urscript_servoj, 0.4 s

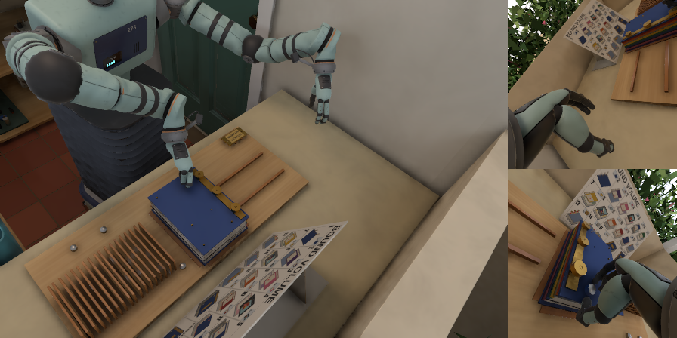R joints 124 48 -119 120 94 -92 159, 499 -158 81, 0 -10 -99, 84 -54 6, 17, tips 14 18 90, 14 58 92, 5 37 59. L joints 70 32 0 70 89 -116 13, 667 228 168, 0 0 -100, -73 68 0, 60, tips 13 -3 104, 18 -76 105, 4 -76 105. Torso joints 181. Base. Camera 913 -549 858, -30 55 -78, 81 58 10
servoj([2.1688, 0.8349, -2.0844, 2.0935, 1.6446, -1.5981, 2.7827]) # right
rq_move(200) # right
set_thumb([0.014, 0.018, 0.090]) # right
set_index([0.014, 0.058, 0.092]) # right
set_middle([0.005, 0.037, 0.059]) # right
servoj([1.2177, 0.5536, 0.0064, 1.2142, 1.5512, -2.0310, 0.2264]) # left
rq_move(65) # left
set_thumb([0.013, -0.003, 0.104]) # left
set_index([0.018, -0.076, 0.105]) # left
set_middle([0.004, -0.076, 0.105]) # left
set_torso([0.181])
set_base([0.000, 0.000, 0.0000])

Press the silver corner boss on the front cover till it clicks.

servoj([2.1465, 0.9368, -2.0447, 2.0808, 1.5985, -1.5174, 2.6844]) # right
rq_move(208) # right
set_thumb([0.014, 0.020, 0.091]) # right
set_index([0.014, 0.058, 0.091]) # right
set_middle([0.005, 0.037, 0.062]) # right
servoj([1.2186, 0.5532, 0.0061, 1.2125, 1.5504, -2.0304, 0.2254]) # left
rq_move(66) # left
set_thumb([0.013, -0.004, 0.104]) # left
set_base([0.000, 0.000, 0.0003])
